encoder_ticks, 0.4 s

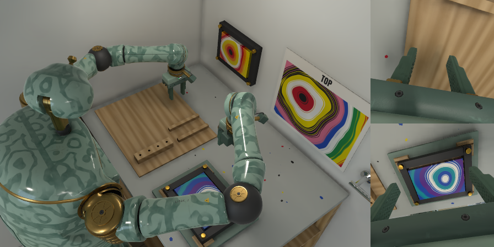R joints 117 41 -98 96 -113 114 19, 503 -205 230, -1 0 -100, -4 -100 0, 110. L joints 92 33 -84 69 120 -110 -20, 599 242 101, 0 0 -100, -100 2 0, 48. Torso joints 309. Base. Camera -23 -673 1118, 40 55 -74, 81 -59 0
3382,2510,930,3137,766,3347,2263,110,3092,2423,1097,2836,3408,791,1825,48,309,0,0,2048

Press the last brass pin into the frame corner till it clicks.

3383,2508,931,3135,767,3347,2262,110,3092,2423,1097,2836,3408,791,1825,48,309,0,0,2048
